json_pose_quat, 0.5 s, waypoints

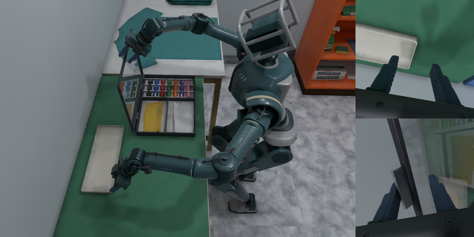R 647 1 315, 67 7 -74, -74 -8 -67, 43. L 597 512 89, 53 5 -85, -10 99 -1, 50. Base. Camera 270 1069 1148, 9 -66 -75, -99 -13 0
{"right": {"position": [0.647, 0.001, 0.315], "rotation": [0.266, -0.695, 0.623, -0.242], "gripper": 0.043}, "left": {"position": [0.597, 0.512, 0.089], "rotation": [0.276, -0.051, 0.960, 0.010], "gripper": 0.050}, "base": [0.000, 0.000, 0.000]}

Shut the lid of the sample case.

{"right": {"position": [0.539, -0.011, 0.314], "rotation": [0.233, -0.707, 0.633, -0.212], "gripper": 0.042}, "left": {"position": [0.597, 0.512, 0.088], "rotation": [0.275, -0.051, 0.960, 0.011]}}
